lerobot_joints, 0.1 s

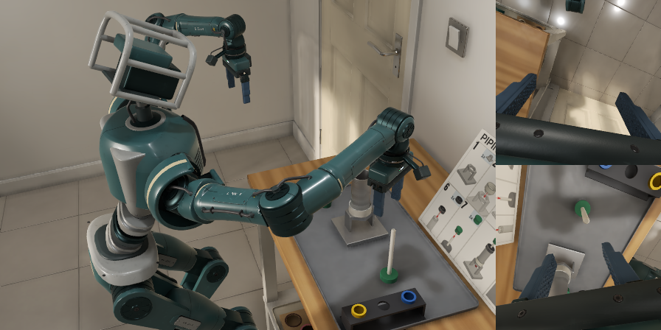R joints 133 61 -121 81 -72 102 83, 462 -430 995, -1 0 -100, -92 -39 0, 64. L joints 135 51 -105 113 -57 98 -119, 362 206 1024, 0 0 -100, 0 100 0, 110. Torso joints 258. Base. Camera -156 -1205 1805, 28 77 -58, 91 -40 -8
{"right_j1.pos": 133.3, "right_j2.pos": 61.2, "right_j3.pos": -120.8, "right_j4.pos": 80.8, "right_j5.pos": -71.6, "right_j6.pos": 101.5, "right_j7.pos": 82.9, "right_grip.pos": 58, "left_j1.pos": 134.8, "left_j2.pos": 50.6, "left_j3.pos": -105.1, "left_j4.pos": 112.9, "left_j5.pos": -56.5, "left_j6.pos": 98.1, "left_j7.pos": -119.1, "left_grip.pos": 100, "t1.pos": 258.1, "forward.pos": 0.0, "left.pos": 0.0, "turn_left.pos": 0.0}

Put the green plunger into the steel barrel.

{"right_j1.pos": 132.4, "right_j2.pos": 64.7, "right_j3.pos": -120.9, "right_j4.pos": 80.2, "right_j5.pos": -74.9, "right_j6.pos": 101.3, "right_j7.pos": 71.0, "right_grip.pos": 58, "left_j1.pos": 134.8, "left_j2.pos": 50.6, "left_j3.pos": -105.1, "left_j4.pos": 112.9, "left_j5.pos": -56.6, "left_j6.pos": 98.1, "left_j7.pos": -119.1, "left_grip.pos": 100, "t1.pos": 258.1, "forward.pos": -0.1, "left.pos": 0.0, "turn_left.pos": 0.0}
